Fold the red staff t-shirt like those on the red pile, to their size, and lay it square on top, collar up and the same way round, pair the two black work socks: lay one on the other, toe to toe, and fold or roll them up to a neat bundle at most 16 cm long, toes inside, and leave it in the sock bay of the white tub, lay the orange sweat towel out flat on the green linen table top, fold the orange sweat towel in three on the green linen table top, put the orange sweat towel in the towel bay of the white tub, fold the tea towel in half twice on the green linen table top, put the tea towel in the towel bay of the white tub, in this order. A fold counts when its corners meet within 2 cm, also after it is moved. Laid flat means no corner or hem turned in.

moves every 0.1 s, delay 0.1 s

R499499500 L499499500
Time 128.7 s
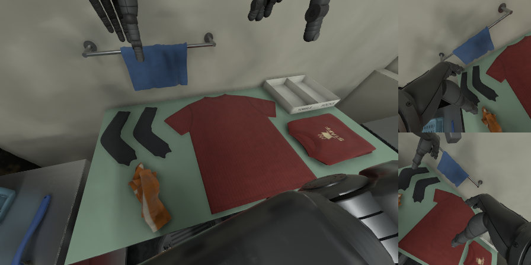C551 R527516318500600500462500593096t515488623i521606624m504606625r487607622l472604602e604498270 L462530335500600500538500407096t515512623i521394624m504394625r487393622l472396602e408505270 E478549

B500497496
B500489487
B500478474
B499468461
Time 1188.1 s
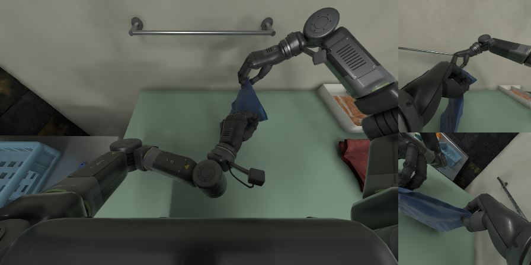C557 R540581357480598502402480504000t515546621i520558625m504555625r487551622l472553609e609563295 L539584314578541548516561423000t517453622i523441626m504447624r487449621l473447610e437608298 E500554

R509477501500500496500 L510478501500500492500i497517493e517496503
R507483501 L508483501500500494500
R505488500500500498500 L505489500t502479489
L502493499500500498500
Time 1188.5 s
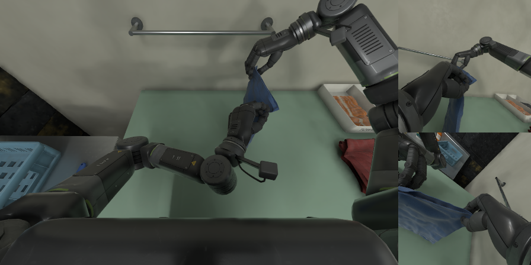C557 R544573358484599502401484504000t515546621i520558625m504555625r487551622l472553609e608558296 L543575315581533548522559423000t516453622i521441626m504447624r487449621l473447610e442606299 E500554

R499496499
hold
hold
hold
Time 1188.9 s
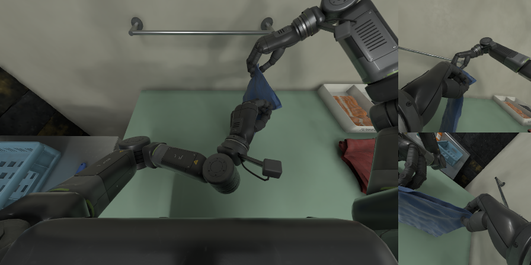C557 R545571358485599501401485504000t515546621i520558625m504555625r487551622l472553609e608557297 L544574315582531548523559422000t516453622i521441626m504447624r487449621l473447610e444606299 E500554

hold
hold
R499499498
hold
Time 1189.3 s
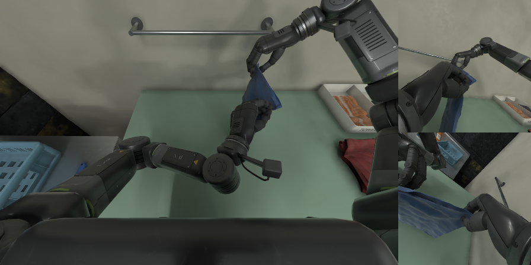C557 R545571358485599501401485504000t515546621i520558625m504555625r487551622l472553609e608557297 L544574315582531548523559422000t516453622i521441626m504447624r487449621l473447610e444606299 E500554

hold
hold
hold
hold
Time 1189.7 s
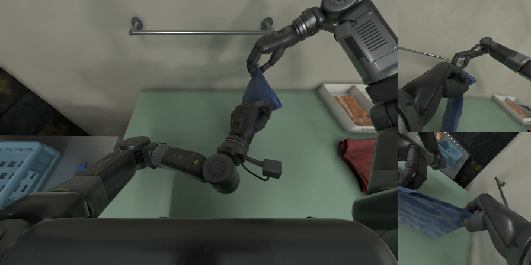C557 R545571358485599501401485504000t515546621i520558625m504555625r487551622l472553609e608557296 L544574315582531548523559422000t516453622i521441626m504447624r487449621l473447610e444606299 E500554

hold
hold
hold
hold
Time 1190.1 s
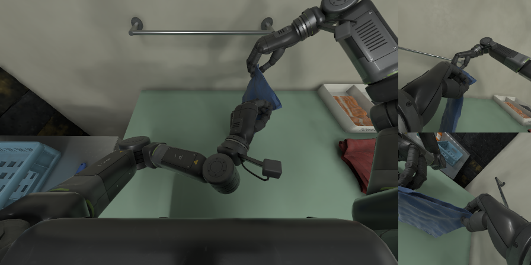C557 R545572358485599501401485504000t515546621i520558625m504555625r487551622l472553609e608557296 L544574315582531548523559422000t516453622i521441626m504447624r487449621l473447610e444606299 E500554

hold
hold
hold
hold
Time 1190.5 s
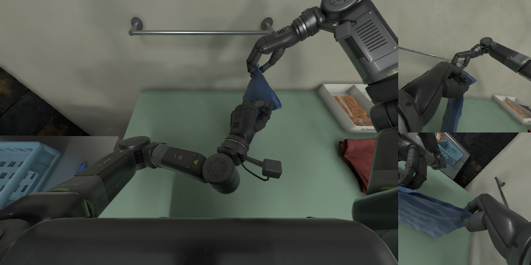C557 R545572358485599501401485504000t515546621i520558625m504555625r487551622l472553609e608557296 L544574315582531548523559422000t516453622i521441626m504447624r487449621l473447610e444606299 E500554

hold
hold
hold
hold
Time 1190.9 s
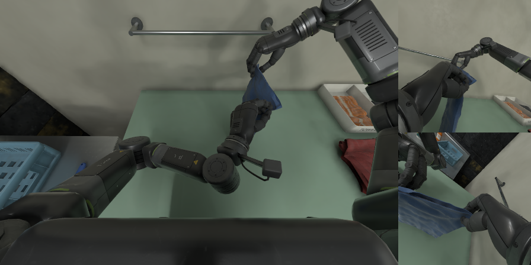C557 R545572358485599501401485504000t515546621i520558625m504555625r487551622l472553609e608557296 L544574315582531548523559422000t516453622i521441626m504447624r487449621l473447610e444606299 E500554

R497500499500500499500 L497501499
R494503499 L494504499
R489507499500500498500 L489508499
R484511499500500497500 L484511499
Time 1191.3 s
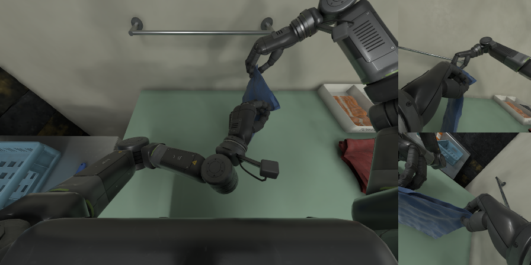C557 R544572358486599501401486504000t515546621i520558625m504555625r487551622l472553609e607557297 L543575315582531548523559423000t516453622i521441626m504447624r487449621l473447610e442607299 E500554

R480511499500500497500 L480512499e477503496
R477510499500500497500 L477511499e474502497
R475508499500500497500 L476507499e473500497
R474507499500500497500 L474506499e472501495
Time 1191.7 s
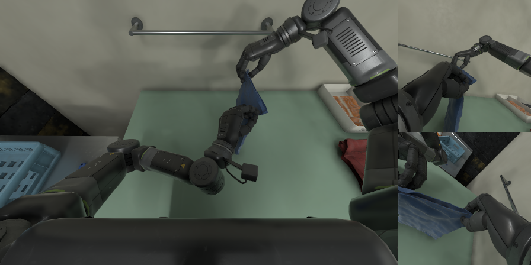C557 R537577358490599501401490504000t515546621i520558625m504555625r487551622l472553609e605558299 L536580315582531548523559423000t516453622i521441626m504447624r487449621l473447610e434608297 E500554

R473504499501500498500 L474505499e471499494
R473505499501500497500 L474506499500500501500e470498494
R473505499500500497500 L474506499e470497493
R473506500 L474507499500500501500e469497492
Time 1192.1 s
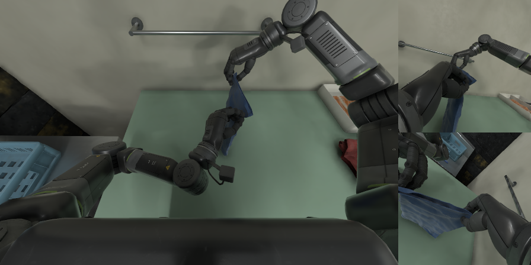C557 R527580358494600501400494504000t515546621i520558625m504555625r487551622l472553609e601559303 L526582315582532548523559423000t516453622i521441626m504447624r487449621l473447610e423608295 E500554

R475507500500500499500 L475508499500500501500e470496491
R476510499 L477509499e470496490
R478512498501500499500 L478512499500500501500e471496488
R479514499 L479514499e472497486
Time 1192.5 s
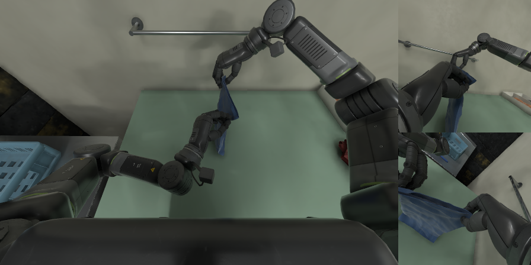C557 R518583358495600501400495504000t515546621i520558625m504555625r487551622l472553609e595559306 L517586315581533548522559422000t516453622i521441626m504447624r487449621l473447610e411607292 E500554

R479516499 L479516499500500501500e472496485
R479517499 L480517499e473496484
R480517499 L480517499500500501500e474495484
R480516499 L480517499500500501500e475494484
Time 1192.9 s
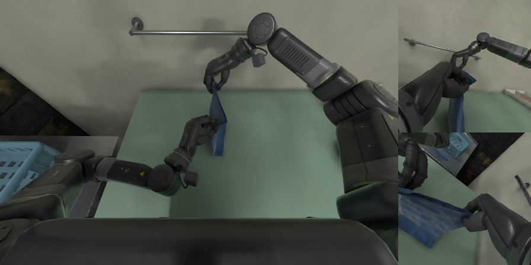C557 R510590358496600501400496504000t515546621i520558625m504555625r487551622l472553609e591562308 L509592315581534548521559422000t516453622i521441626m504447624r487449621l473447610e401605286 E500554

R481517499500500500500 L480517499500500501500
R481517499 L481517499
R481517499 L481517499500500501500
R481516499e488505505 L481517499
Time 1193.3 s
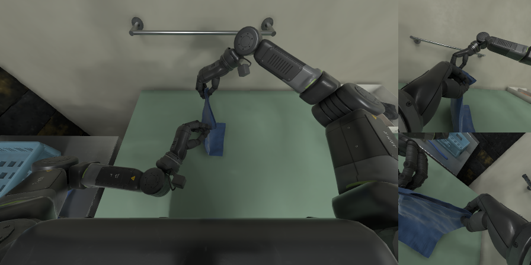C557 R503597358496600501400496504000t515546621i520558625m504555625r487551622l472553609e587565310 L502599315581535548521560422000t516453622i521441626m504447624r487449621l473447610e392603280 E500554

R482516499500500501500e489505504 L482517499500500501500
R482517499 L482517499500500502500
R482517499500500502500 L482517499
R482517499 L482517499500500502500
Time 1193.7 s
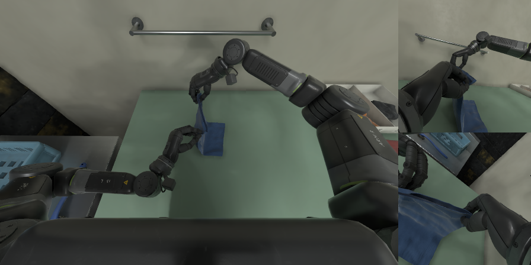C557 R496604358495600501400495504000t515546621i520558625m504555625r487551622l472553609e582568312 L495606316580536548519560422000t516453622i521441626m504447624r487449621l473447610e384600274 E500554

R483516500501500502500 L482516499e486490490
R485514499 L485514499500500502500
R490510499 L489510499
R494506499500500501500 L493506499
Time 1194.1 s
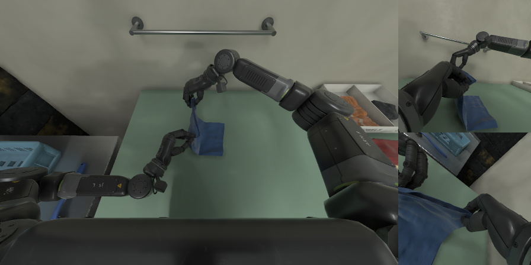C557 R490609358493600501400493504000t515546621i520558625m504555625r487551622l472553609e578571313 L489612315579538548518560422000t516453622i521441626m504447624r487449621l473447610e379596269 E500554

R497503499 L497503499
hold
hold
hold
hold
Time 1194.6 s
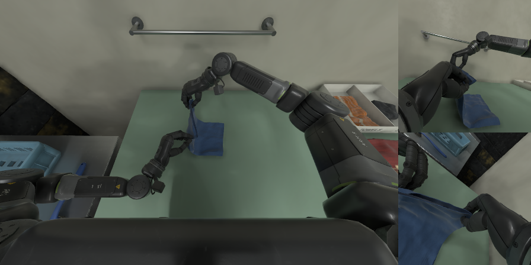C557 R488611358492600501400492504000t515546621i520558625m504555625r487551622l472553609e577573313 L487614315579538548518560422000t516453622i521441626m504447624r487449621l473447610e378595268 E500554

hold
R503498500 L502499499
L503499499
hold
R501499499
hold
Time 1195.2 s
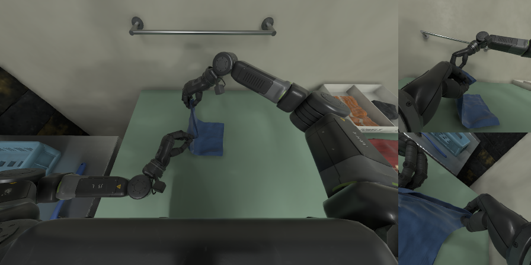C557 R488611358492600501400492504000t515546621i520558625m504555625r487551622l472553609e577573313 L488614315579538548518560422000t516453622i521441626m504447624r487449621l473447610e378596268 E500554

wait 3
R499499499 L498499499
R496499499 L496499499501500501500
R490499499500500499500 L491499499
R486500499 L487499499500500501500
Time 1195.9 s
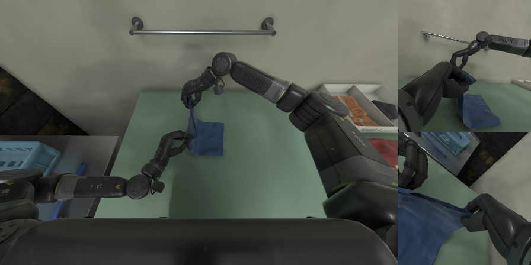C557 R487611358492600501400492504000t515546621i520558625m504555625r487551622l472553609e576573313 L486614315579538548518561423000t516453622i521441626m504447624r487449621l473447610e377595268 E500554

R483500499500500498500 L483500499500500502500
R481501499 L481501499
R481501500500500498500 L481501499500500502500
R481501500 L481501499500500502500
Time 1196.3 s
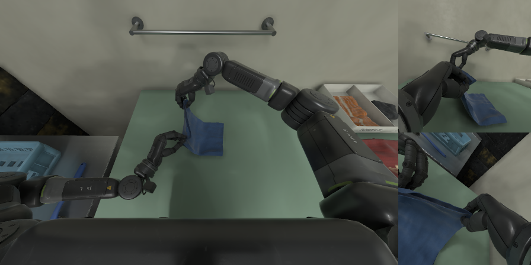C557 R481612358495600501400495504000t515546621i520558625m504555625r487551622l472553609e571572315 L480614315578540548516561423000t516453622i521441626m504447624r487449621l473447610e373591264 E500554

R481501500500500498500e482494504 L482501500
R481501499 L482502499500500502500
R481502499501500498500 L482502499
R482503499 L482503499500500502500
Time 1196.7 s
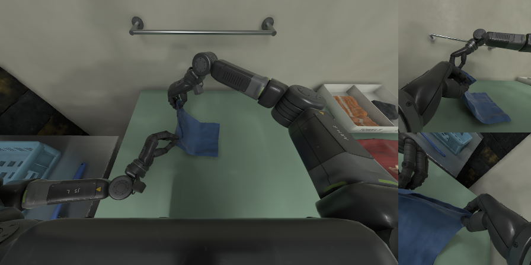C557 R474613358497600500400497504000t515546621i520558625m504555625r487551622l472553609e563570316 L473615316577541548515561423000t516453622i521441626m504447624r487449621l473447610e369585259 E500554

R483503499 L483503500
R485503500500501499500 L484503499
R489502499 L489501499500500501500
R493500499 L493501499
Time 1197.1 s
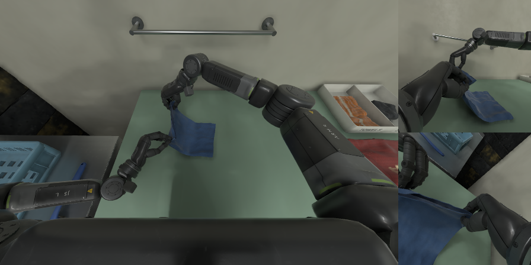C557 R466614358499600501400499504000t515546621i520558625m504555625r487551622l472553609e557570317 L466617316576543548514562423000t516453622i521441626m504447624r487449621l473447610e366580255 E500554

R497499499
hold
R501499500
hold
hold
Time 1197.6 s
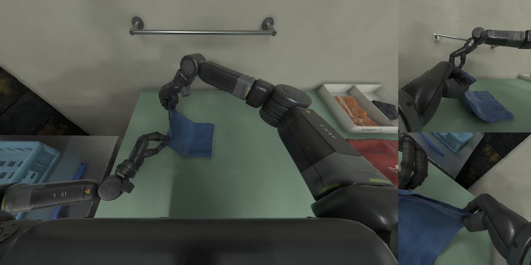C557 R465615358499600501400499505000t515546621i520558625m504555625r487551622l472553609e555570317 L464617316576543548514562422000t516453622i521441626m504447624r487449621l473447610e365578254 E500554

hold
R503498499 L503498499e501499504
R507496499 L507497499
R513493499 L513493499500500499500
R519491499500499501500 L518491499500500498500
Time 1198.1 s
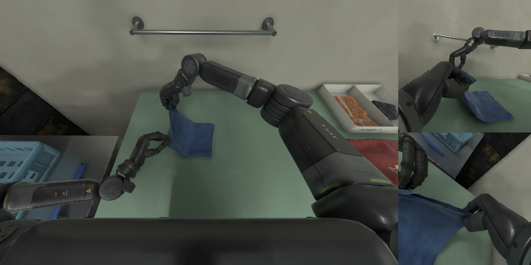C557 R466614358499600501400499505000t515546621i520558625m504555625r487551622l472553609e556570317 L465617316576543548514562422000t516453622i521441626m504447624r487449621l473447610e365578255 E500554

R523489499500499502500 L522488499500500497500
R524487499500500502500 L523488499501500497500
R524486499500500502500 L524487498500500496500
R523485499 L523486498500500496500
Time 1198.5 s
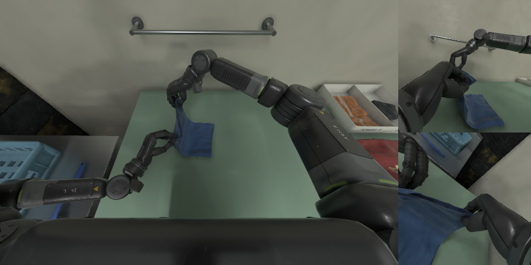C557 R474610358497600501400497504000t515546621i520558625m504555625r487551622l472553609e563570316 L473613316578540548516561423000t516453622i521441626m504447624r487449621l473447610e368583259 E500554

R523485499500500501500e521493497 L522485499500500497500
R522483499500500502500e520492497 L522484499500500498500
R522483499 L522483499500500498500
R521482499 L521482499500500498500
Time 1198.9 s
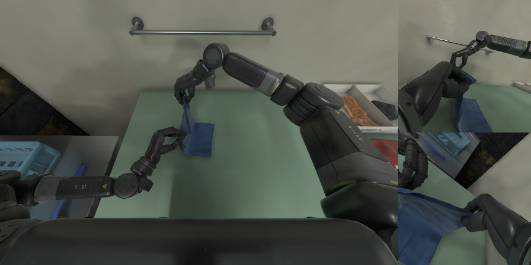C557 R483605358495600501400495504000t515546621i520558625m504555625r487551622l472553609e571568315 L482607315579537548519560422000t516453622i521441626m504447624r487449621l473447610e372589264 E500554

R521482499500500501500 L520482499500500498500e514510517
R521481499 L520481499500500498500e515509519
R521481499500500502500 L521482498500500498500
R521481499 L521482498501500498500
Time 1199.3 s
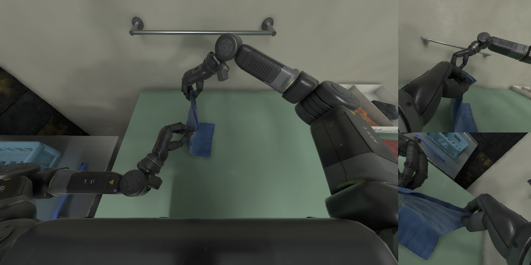C557 R490598358493600501400493504000t515546621i520558625m504555625r487551622l472553609e578566314 L489601316580535548520560422000t516453622i521441626m504447624r487449621l473447610e377593270 E500554

R522482499500500502500 L521483499501500498500
R521482499500500502500 L521483499500500498500
R520483499500500502500 L520483499500500498500
R518485499500500502500 L518484498500500498500
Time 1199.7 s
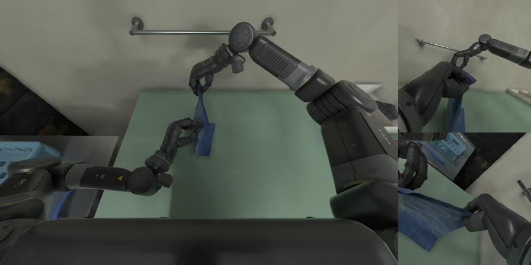C557 R497592358491600502401491504000t515546621i520558625m504555625r487551622l472553609e584564312 L496595315581533548522560423000t516453622i521441626m504447624r487449621l473447610e385598277 E500554

R514489499 L513489498e515505513
R509492499 L509492499500500499500
hold
R501498499
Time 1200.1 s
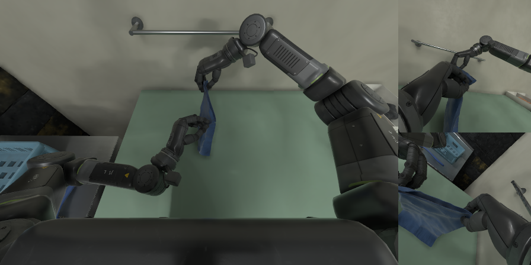C557 R502588358489599502401489504000t515546621i520558625m504555625r487551622l472553609e587563310 L501590315582531548523559423000t516453622i521441626m504447624r487449621l473447610e391600282 E500554

hold
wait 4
R499499498
L499499498
hold
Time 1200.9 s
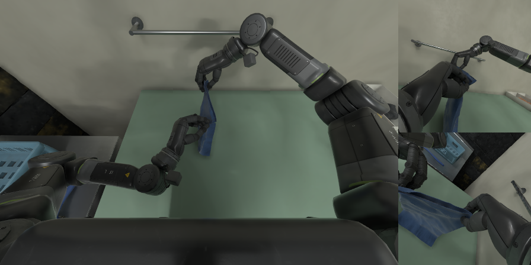C557 R503588358489599501401489504000t515546621i520558625m504555625r487551622l472553609e588563310 L502590315582531548523559423000t516453622i521441626m504447624r487449621l473447610e391600282 E500554

hold
R500499499
hold
E494499
E475498
E447496
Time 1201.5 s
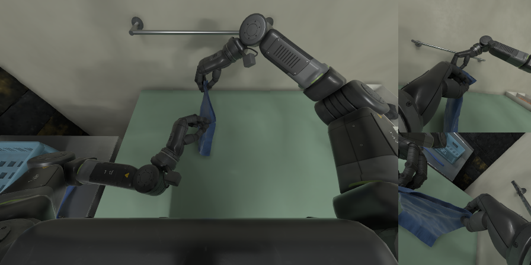C557 R502588358489599501401489504000t515546621i520558625m504555625r487551622l472553609e587563310 L501590315582531548523559423000t516453622i521441626m504447624r487449621l473447610e391600281 E500554

E415494
E385492
E361491
E345490
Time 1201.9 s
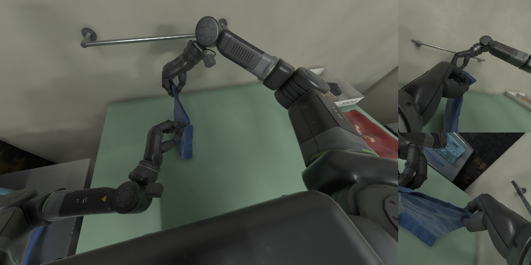C555 R466588354489599498404489475000t515546621i520558625m504555625r487551622l472553609e561564333 L478591313564531570545559433000t516453622i521441626m504447624r487449621l473447610e382601249 E483553

E338490
E340489
E352490
E373491
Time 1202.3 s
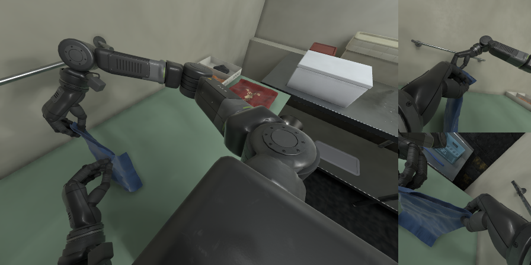C552 R405589317492599492434489426000t515546621i520558625m504555625r487551622l472553609e496564352 L437591289515531594574559468000t516453622i521441626m504447624r487449621l473447610e393602182 E449551

E400494
E433496
hold
hold
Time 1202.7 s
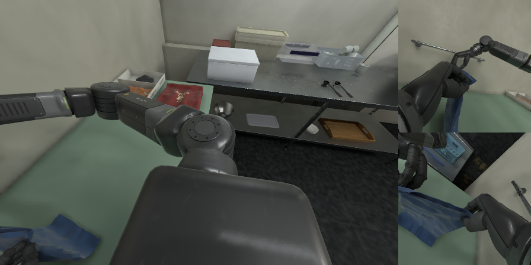C549 R375590255497599489484489402000t515546621i520558625m504555625r487551622l472553609e432565333 L417592248463531587580559513000t516453622i521441626m504447624r487449621l473447610e436603134 E417549

hold
hold
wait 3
E507500
E525501
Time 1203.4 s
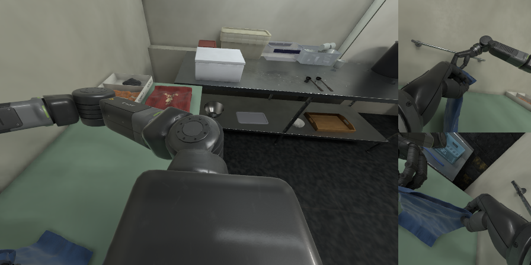C549 R374590248498599489489489401000t515546621i520558625m504555625r487551622l472553609e427566329 L416592244458531585579559517000t516453622i521441626m504447624r487449621l473447610e442603131 E414549

E553503
E585506
E615508
E639509
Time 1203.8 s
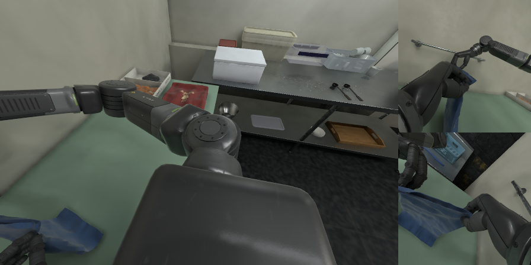C550 R378590269496599490472489405000t515546621i520558625m504555625r487551622l472553609e445565340 L419592258473531591581559503000t516453622i521441626m504447624r487449621l473447610e424602142 E424549

E655510
E663511
E660511
E649510
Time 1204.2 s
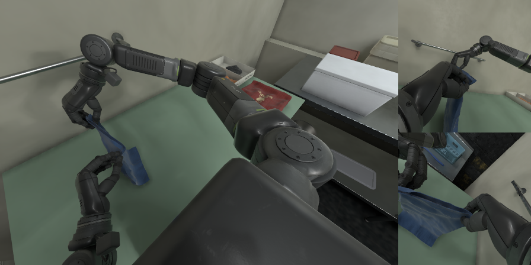C553 R421589331491599494422489438000t515546621i520558625m504555625r487551622l472553609e516564351 L448591299531531590568559456000t516453622i521441626m504447624r487449621l473447610e385601201 E459552

E628509
E601507
E568504
hold
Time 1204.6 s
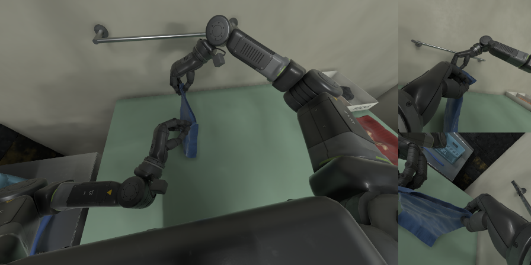C556 R487588357489599500401489492000t515546621i520558625m504555625r487551622l472553609e577563321 L491590315575531558533559426000t516453622i521441626m504447624r487449621l473447610e386600268 E493554

hold
hold
hold
hold
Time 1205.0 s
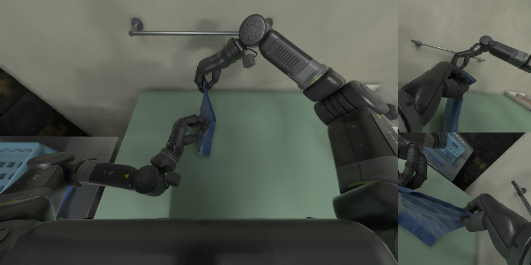C557 R502588358489599501401489504000t515546621i520558625m504555625r487551622l472553609e587563310 L502590315582531548523559423000t516453622i521441626m504447624r487449621l473447610e391600282 E500554

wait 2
R503495504 L505495503
R507490508 L509491508
R509487512 L513488511
R510487512 L513487512
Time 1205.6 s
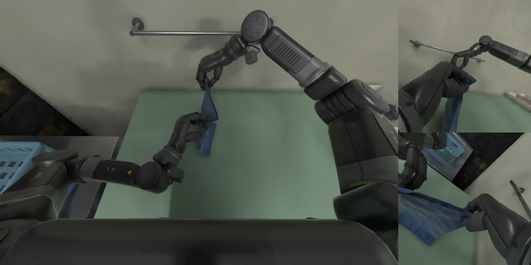C557 R504586359489599501401489504000t515546621i520558625m504555625r487551622l472553609e587563310 L503589317582531548523559423000t516453622i521441626m504447624r487449621l473447610e393600284 E500554

R510486512 L513486511
R511485511e498489502 L511486511e513493516
R511486509e499489501 L509486508e511493515
R511487507 L507487506e508493512
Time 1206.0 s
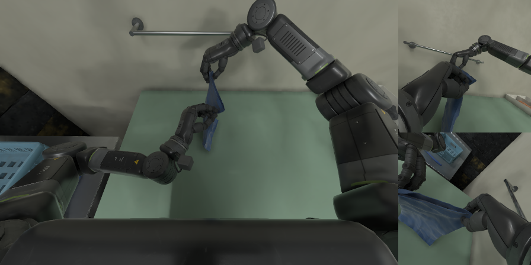C557 R508581365489599501401489504000t515546621i520558625m504555625r487551622l472553609e586560311 L508584322582531548523559422000t516453622i521441626m504447624r487449621l473447610e398599290 E500554

R510488503500502500500 L504487503e505493509
R510487501500504500500 L501487501501501501500e500491507
R510487499500507500500 L499487500501503502500
R509488498500508500500 L497488499501503502500
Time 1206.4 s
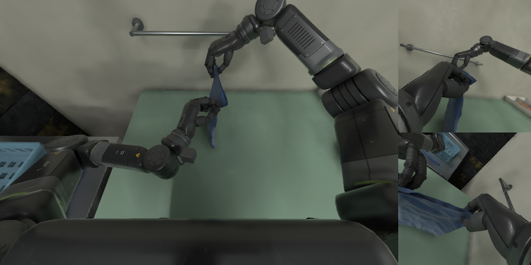C557 R512577366489599502401489507000t515546621i520558625m504555625r487551622l472553609e587556311 L510579324582532547522559423000t516453622i521441626m504447624r487449621l473447610e400596294 E500554

R509488497500508500500 L496488499501503502500
R509490497500508500500 L495490499502503502500
R510492497500509500500 L495493500502504503500
R511495496500510500500 L495495500501504503500
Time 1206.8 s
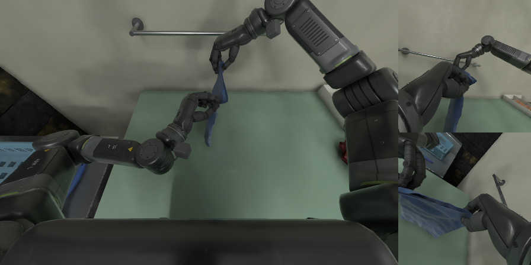C557 R516573366489599503402489518000t515546621i520558625m504555625r487551622l472553609e591555309 L509575324583533544516561423000t516453622i521441626m504447624r487449621l473447610e397592295 E500554

R511497495500510500500 L495496499501504503500
R511498494500510500500 L495497499502504502500
R511498494500511500500 L496498499502504502500
R511498493500511499500 L495498500502504503500
